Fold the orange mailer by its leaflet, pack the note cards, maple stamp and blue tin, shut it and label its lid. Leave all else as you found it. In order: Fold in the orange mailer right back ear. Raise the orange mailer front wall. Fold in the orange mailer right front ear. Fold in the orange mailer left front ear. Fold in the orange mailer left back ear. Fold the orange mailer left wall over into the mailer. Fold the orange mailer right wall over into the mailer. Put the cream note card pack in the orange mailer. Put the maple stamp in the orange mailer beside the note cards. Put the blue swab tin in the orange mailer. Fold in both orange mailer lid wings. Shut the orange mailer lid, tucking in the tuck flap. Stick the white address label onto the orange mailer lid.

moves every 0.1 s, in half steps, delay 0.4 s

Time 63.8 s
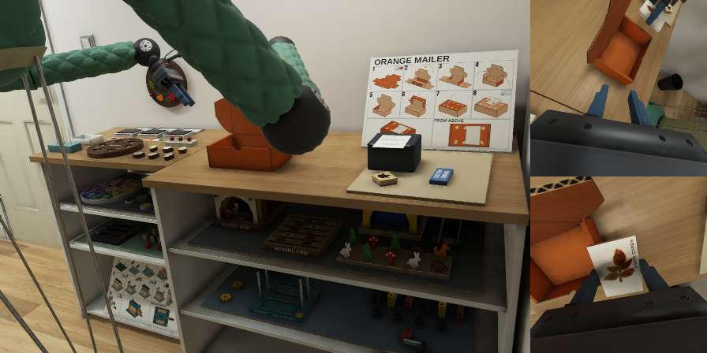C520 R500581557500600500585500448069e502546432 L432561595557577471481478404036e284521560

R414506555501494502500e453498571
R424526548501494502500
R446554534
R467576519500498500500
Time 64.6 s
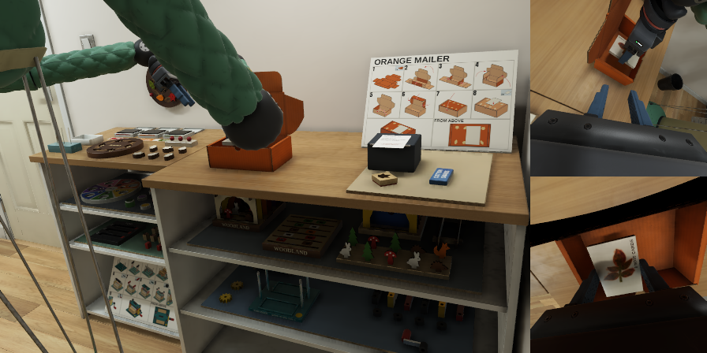C520 R469592578500600499589500455069e486548452 L432561595557576471481478404036e284521561

hold
R500498497
hold
hold
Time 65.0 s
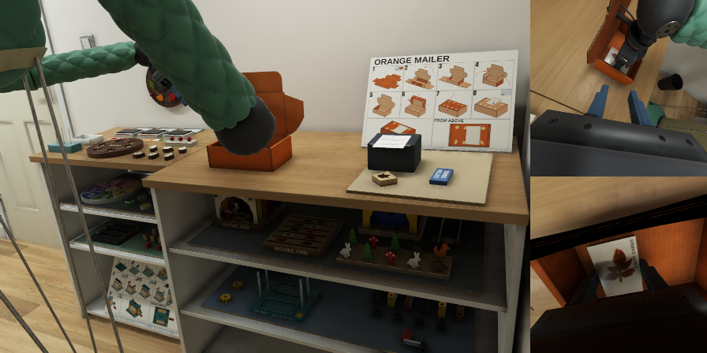C520 R468605579500600500590499456069e482550452 L432561595557577471481478404036e284521561

hold
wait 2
R502498496
hold
R502496496
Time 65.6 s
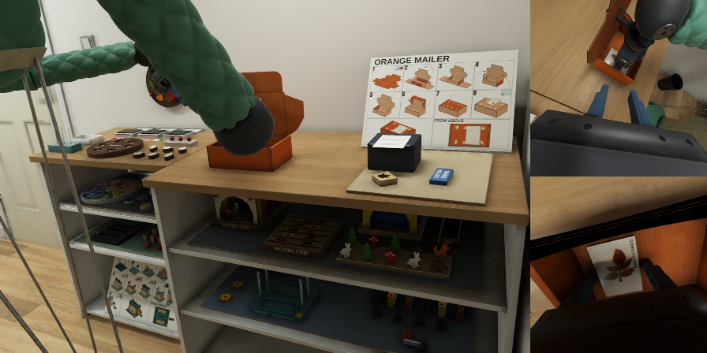C520 R468606579500600499590499456082e482550452 L432561595557577471481478404036e284521561

hold
hold
R499478496
R499456496
R498430494
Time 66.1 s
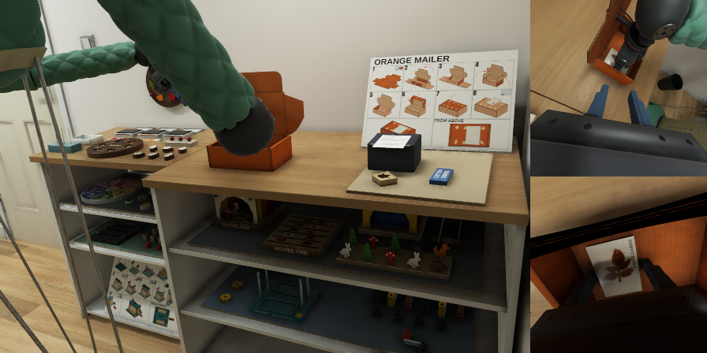C520 R468606578500600499590499456082e482550452 L432561595557577471481478404036e284521561

R500414490501500502497
R515414472501496502500
R530426453500492500500e542484480
R548454433500488500500e552488460
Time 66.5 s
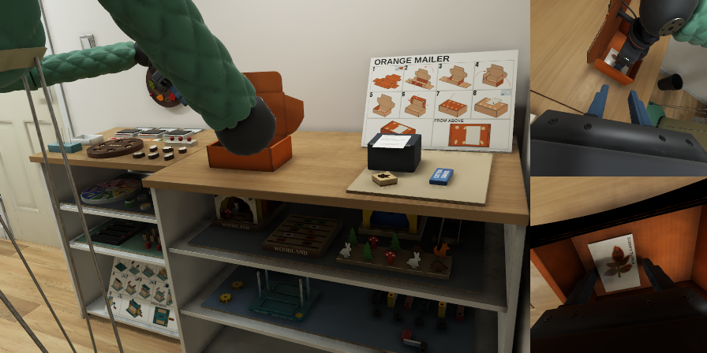C520 R468600578501600499590499456082e483549452 L432561595557577471481478404036e284521561

R560482422498486501496
R567496415498484501500
R566494418500484500497
R565494416500484500500
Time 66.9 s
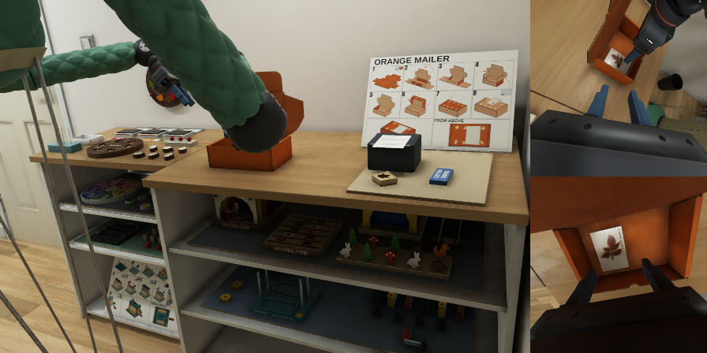C520 R472583571501600500591500459079e492547445 L432561595557576471481478404036e284521561

R564494417500484500497
R566494418498484501500
R569494418498484501500
R574494422500484500500
